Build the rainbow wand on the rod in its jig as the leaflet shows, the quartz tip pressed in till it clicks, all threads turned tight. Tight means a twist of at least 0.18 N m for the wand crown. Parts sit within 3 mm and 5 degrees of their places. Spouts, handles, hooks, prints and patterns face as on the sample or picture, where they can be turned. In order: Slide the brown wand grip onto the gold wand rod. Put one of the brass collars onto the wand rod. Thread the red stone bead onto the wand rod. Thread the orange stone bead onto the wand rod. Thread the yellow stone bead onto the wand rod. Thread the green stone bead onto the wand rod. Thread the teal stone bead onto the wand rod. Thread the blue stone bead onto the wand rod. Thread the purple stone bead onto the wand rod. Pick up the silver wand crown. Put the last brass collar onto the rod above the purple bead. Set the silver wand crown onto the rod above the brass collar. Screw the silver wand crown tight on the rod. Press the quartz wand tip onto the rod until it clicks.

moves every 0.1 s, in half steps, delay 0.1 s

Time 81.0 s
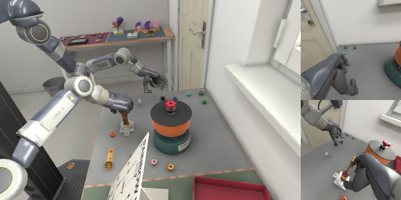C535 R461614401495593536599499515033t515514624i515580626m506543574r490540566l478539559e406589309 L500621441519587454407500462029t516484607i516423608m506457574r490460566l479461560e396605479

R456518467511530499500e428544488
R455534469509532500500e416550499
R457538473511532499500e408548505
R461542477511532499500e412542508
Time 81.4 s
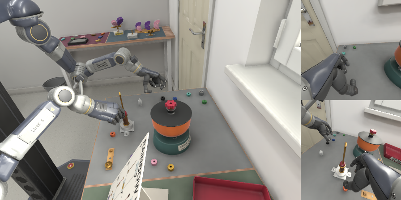C535 R452620394505590543600498491033t515514624i515580626m506543574r490540566l478539559e387599308 L500621440519587454407500462029t516484607i516423608m506457574r490460566l479461560e396605479

R467546481509530500500
R475544486509526500500
R481534490507520501500
R487522493503512501500
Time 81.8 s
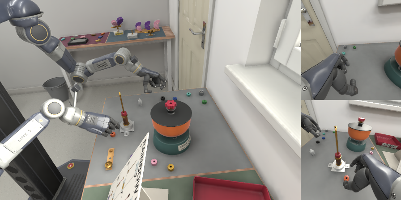C535 R447629391515587548596499471033t515514624i515580626m506543574r490540566l478539559e373604309 L500621440519587454407500462029t516484607i516423608m506457574r490460566l479461560e396605479

hold
R497502499
R497500499500500500500
hold
hold
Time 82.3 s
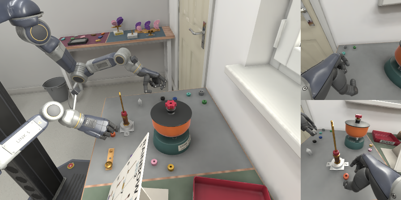C535 R446630391516587548595500469033t515514624i515580626m506543574r490540566l478539559e373604309 L500621441519587454407500462029t516484607i516423608m506457574r490460566l479461560e396605479

hold
hold
R499500498
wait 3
R500516504t500506500i500495500
R502532508
